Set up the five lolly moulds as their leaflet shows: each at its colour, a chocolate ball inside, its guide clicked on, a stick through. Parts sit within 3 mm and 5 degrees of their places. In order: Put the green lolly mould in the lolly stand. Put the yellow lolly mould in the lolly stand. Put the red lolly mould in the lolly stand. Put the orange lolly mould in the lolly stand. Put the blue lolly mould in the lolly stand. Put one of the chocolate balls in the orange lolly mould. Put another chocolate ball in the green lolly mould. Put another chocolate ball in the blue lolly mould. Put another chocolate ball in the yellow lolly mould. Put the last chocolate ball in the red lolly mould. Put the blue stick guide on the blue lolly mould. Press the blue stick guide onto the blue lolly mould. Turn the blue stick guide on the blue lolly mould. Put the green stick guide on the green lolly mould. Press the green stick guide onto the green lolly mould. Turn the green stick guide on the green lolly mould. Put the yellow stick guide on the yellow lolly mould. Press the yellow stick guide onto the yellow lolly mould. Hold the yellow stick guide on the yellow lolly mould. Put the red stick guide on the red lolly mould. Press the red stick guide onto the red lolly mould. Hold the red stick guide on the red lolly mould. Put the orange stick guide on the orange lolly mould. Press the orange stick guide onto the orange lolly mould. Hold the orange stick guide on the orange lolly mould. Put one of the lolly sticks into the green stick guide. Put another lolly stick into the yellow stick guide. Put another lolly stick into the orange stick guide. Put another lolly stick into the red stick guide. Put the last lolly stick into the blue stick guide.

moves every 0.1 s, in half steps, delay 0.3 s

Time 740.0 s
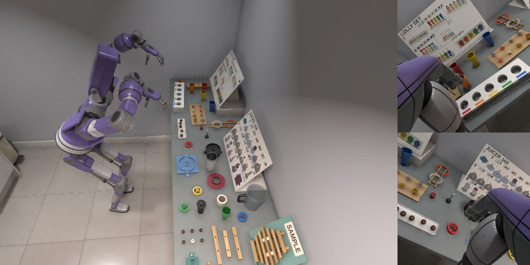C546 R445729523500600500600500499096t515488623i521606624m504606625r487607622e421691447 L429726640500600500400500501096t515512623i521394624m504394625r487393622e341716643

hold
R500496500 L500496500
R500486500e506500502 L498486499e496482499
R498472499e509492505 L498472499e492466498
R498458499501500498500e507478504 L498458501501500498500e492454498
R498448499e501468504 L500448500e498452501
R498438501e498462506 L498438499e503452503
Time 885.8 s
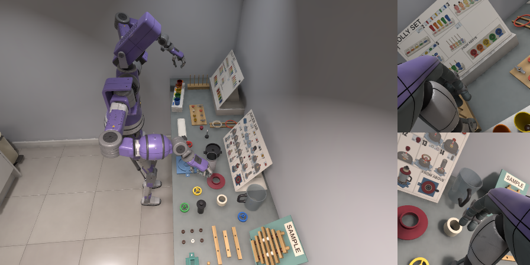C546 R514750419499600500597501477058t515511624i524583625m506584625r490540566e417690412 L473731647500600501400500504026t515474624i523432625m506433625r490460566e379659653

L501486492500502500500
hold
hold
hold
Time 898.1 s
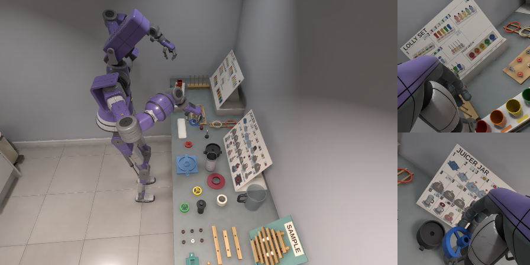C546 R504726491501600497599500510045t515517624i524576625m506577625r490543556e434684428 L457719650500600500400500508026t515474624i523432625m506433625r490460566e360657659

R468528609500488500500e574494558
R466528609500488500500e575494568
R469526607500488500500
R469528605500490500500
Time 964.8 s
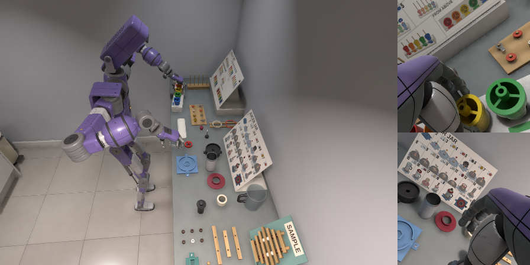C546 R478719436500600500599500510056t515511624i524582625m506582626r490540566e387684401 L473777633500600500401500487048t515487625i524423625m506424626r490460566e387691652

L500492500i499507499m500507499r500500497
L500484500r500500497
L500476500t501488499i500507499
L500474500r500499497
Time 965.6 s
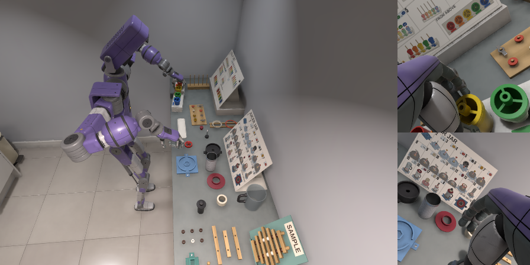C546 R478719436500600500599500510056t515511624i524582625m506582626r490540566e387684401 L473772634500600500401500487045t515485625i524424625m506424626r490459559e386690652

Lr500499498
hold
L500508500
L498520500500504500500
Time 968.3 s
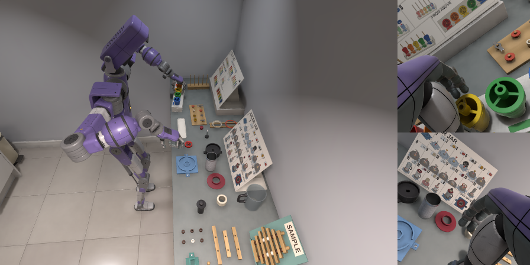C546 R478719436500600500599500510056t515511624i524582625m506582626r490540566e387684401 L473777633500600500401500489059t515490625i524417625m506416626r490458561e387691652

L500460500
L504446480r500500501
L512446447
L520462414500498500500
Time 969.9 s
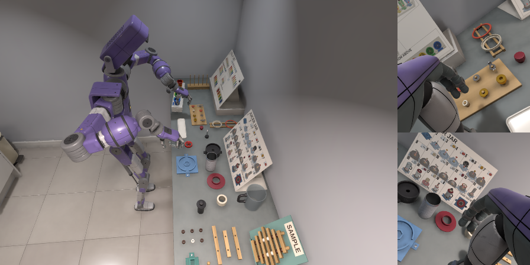C546 R478719436500600500599500510056t515511624i524582625m506582626r490540566e387684401 L486769577500600500401500486059t515490625i524417625m506416626r490460566e424713640

L521518384e570540399
L519518385e560534396
L519520383500498500500e551530391
L521518388e541524392
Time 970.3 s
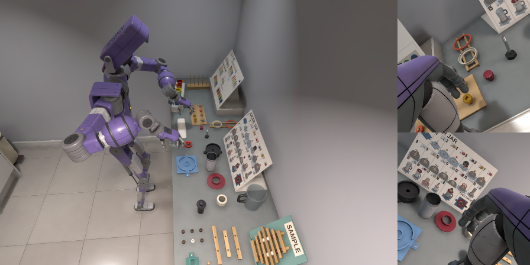C546 R478719436500600500599500510056t515511624i524582625m506582626r490540566e387684401 L490773554500600500401500484059t515490625i524417625m506416626r490460566e443723622

L519524387e533520391
L516530397e522520400
L514532411498498500500e512516413
L512534435
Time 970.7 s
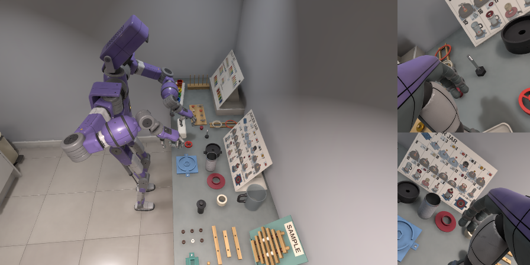C546 R478719436500600500599500510056t515511624i524582625m506582626r490540566e387684401 L494776530500600501401500483059t515490625i524417625m506416626r490460566e453729600

L507536460
L502528482
L501514494
hold
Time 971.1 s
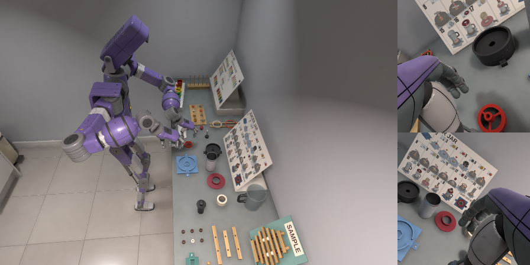C546 R478719436500600500599500510056t515511624i524582625m506582626r490540566e387684401 L497783511500600500402500482059t515490625i524417625m506416626r490460566e456732581

hold
L500504500
L500520500
L500538500
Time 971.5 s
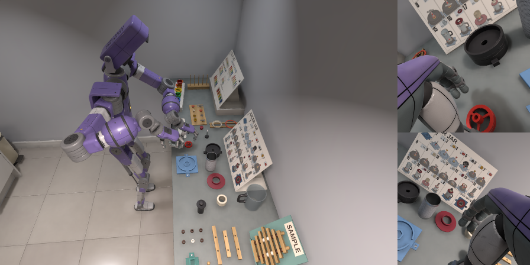C546 R478719436500600500599500510056t515511624i524582625m506582626r490540566e387684401 L497786509500600500402500482059t515490625i524417625m506416626r490460566e456734579

L500546500
L500544500
L500532500
L500520500
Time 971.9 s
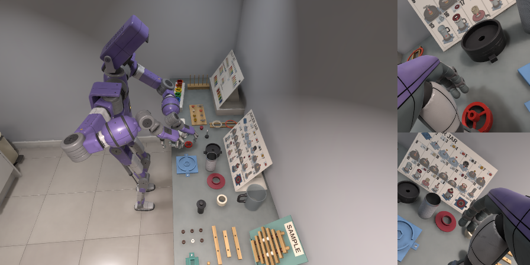C546 R478719436500600500599500510056t515511624i524582625m506582626r490540566e387684401 L497791509500600500402500482059t515490625i524417625m506416626r490460566e454735578

L500510500
hold
hold
Lt500497500i500503500m500503500
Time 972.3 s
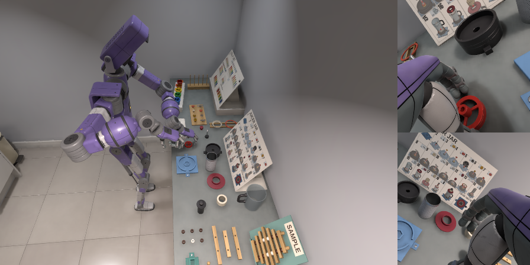C546 R478719436500600500599500510056t515511624i524582625m506582626r490540566e387684401 L498798509500600500402500482059t515490625i524417625m506416626r490460566e453738577

Lt500495500i500505500m500505500
Li500505500m500505500
Lt500496500i500505500m500505500
Lt500496500i500505500m500505500
Lt500501500i500505500m500506500
Lt500497499i499500500m500501499
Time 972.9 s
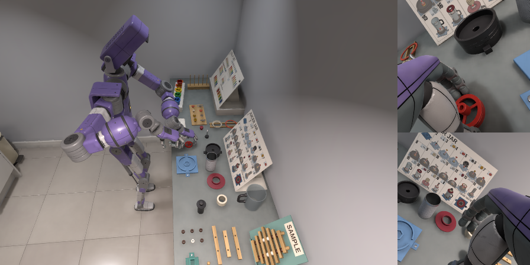C546 R478719436500600500599500510056t515511624i524582625m506582626r490540566e387684401 L497798509500600500402500482050t515486625i524421625m506420626r490460566e452738577

Lt500490499i499502500m500502499r500500498
Lt501484498i499504499m500504498r500500497
Lt501485498i500506499m500507498
Lt501485498i499508499m500509498r500500497
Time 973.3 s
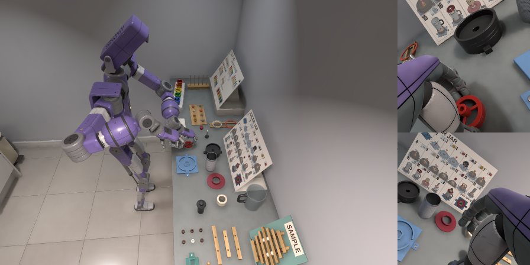C546 R478719436500600500599500510056t515511624i524582625m506582626r490540566e387684401 L497798509500600500402500482047t515487625i524425625m506424626r490460566e452738577

L500494500r500500497
L500486500i499508499e508490503
L500476500r500499497e510486503
L500474500
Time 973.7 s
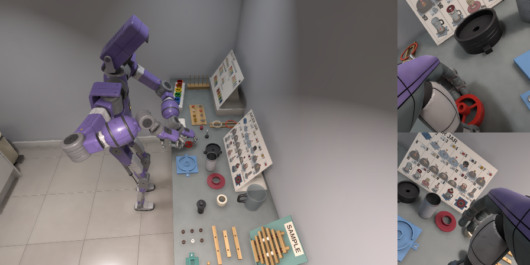C546 R478719436500600500599500510056t515511624i524582625m506582626r490540566e387684401 L497798509500600500402500482045t515484624i524424625m506423625r490459563e452738577

L500482500
Lr500499497
hold
hold
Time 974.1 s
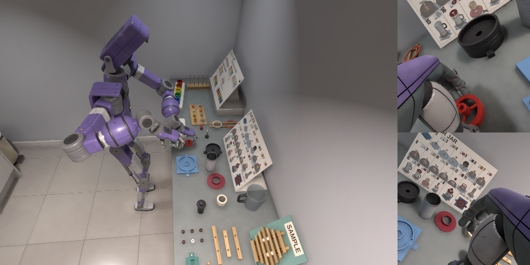C546 R478719436500600500599500510056t515511624i524582625m506582626r490540566e387684401 L497794509500600500402500482045t515484624i524425625m506424625r490459559e454736578

L498474514500502500500
L496450532500504500500
L493440562500506500500
L488446585500506500500e497472594
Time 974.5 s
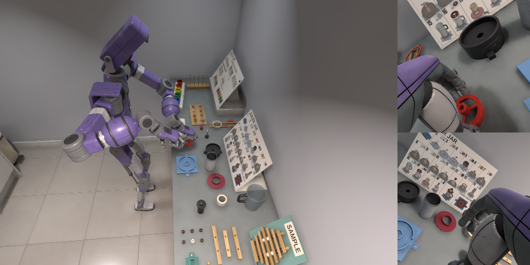C546 R478719436500600500599500510056t515511624i524582625m506582626r490540566e387684401 L497793509500600500402500482045t515484624i524425625m506424625r490458556e454736578

L486452605500506500500e487466611
L485462609500506502500e475468612
L487468615500508502500e461466614
L487474615500508502500e451464611
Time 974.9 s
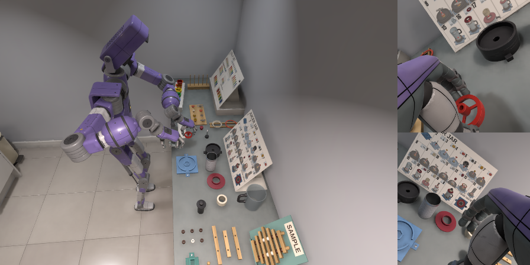C546 R478719436500600501599500510056t515511624i524582625m506582626r490540566e387684401 L496782520500600500401500486045t515484624i524425625m506424625r490458556e454732591

L487476615500506500500e441460608
L487480615500506500500e434458601
L487480615500506500500e425454596
L486482617500506502500e417450589
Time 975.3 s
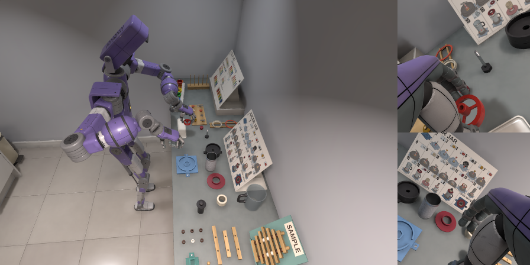C546 R478719436500600501599500510056t515511624i524582625m506582626r490540566e387684401 L494775543500600499400500491045t515484624i524425625m506424625r490458556e447725615

L487482615500506502500e415448577
L488482617500508500500e408444568
L491484616500508500500
L491484616500506500500
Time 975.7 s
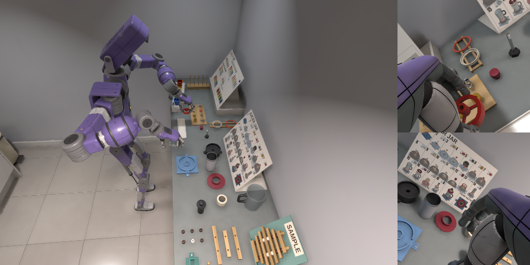C546 R478719436500600501599500510056t515511624i524582625m506582626r490540566e387684401 L491771567500600499400500495045t515484624i524425625m506424625r490458556e433715634

L488486617500506502500
L486484619498506500500
L485482617498506500500
L481484615500506500500
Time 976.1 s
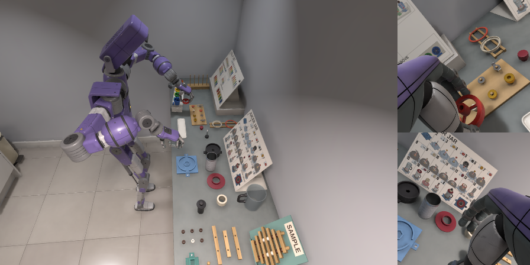C546 R478719436500600501599500510056t515511624i524582625m506582626r490540566e387684401 L489768591500600499400500500045t515484624i524425625m506424625r490458556e414705647

L481482615500508500500
L477482614500508500500
L475480616500506500500
L471482611500506500500
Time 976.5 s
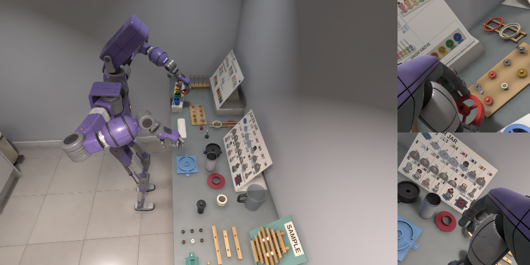C546 R478719436500600501599500510056t515511624i524582625m506582626r490540566e387684401 L486764615500600498400500505045t515484624i524425625m506424625r490458556e398695651

L469482613500508500500
L467484609500508500500
L470490599500508502500
L474496584500506502500
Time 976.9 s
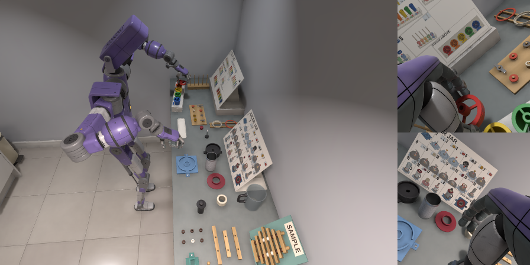C546 R478719436500600501599500510056t515511624i524582625m506582626r490540566e387684401 L481760638500600498400500510045t515484624i524425625m506424625r490458556e387690652

L481508560500506500500
L487516541
L492514519
L497506506502502500500
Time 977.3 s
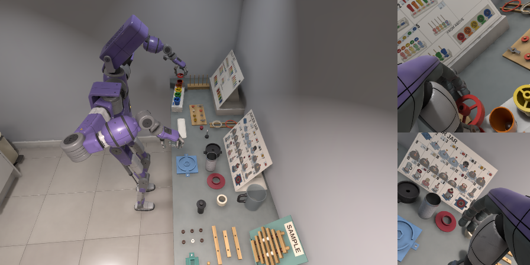C546 R478719436500600501599500510056t515511624i524582625m506582626r490540566e387684401 L475758658499600497401499514045t515484624i524425625m506424625r490458556e383687651

hold
hold
hold
hold
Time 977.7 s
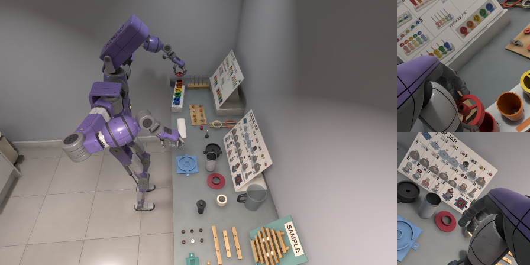C546 R478719436500600500599500510056t515511624i524582625m506582626r490540566e387684401 L473760664499600498401500516045t515484624i524425625m506424625r490458556e384688651

L500530502498500500500
L500558504496500498500t500485498i500507499m500507499r500499500
L500566504
L502548502
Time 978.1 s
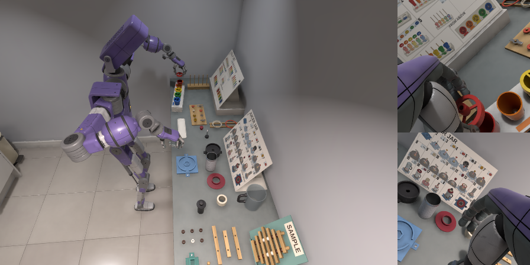C546 R478719436500600500599500510056t515511624i524582625m506582626r490540566e387684401 L474760664499600498401500517045t515484624i524425625m506424625r490458556e384688651

L500534500
L500522500
L498516502
L498514500
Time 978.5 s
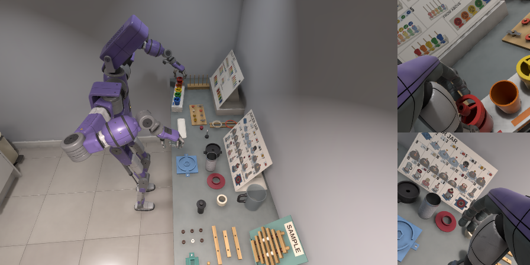C546 R478719436500600500599500510056t515511624i524582625m506582626r490540566e387684401 L474772664500600496401501517045t515484624i524425625m506423626r490457556e387691652

L500508500
hold
hold
Lt502485498
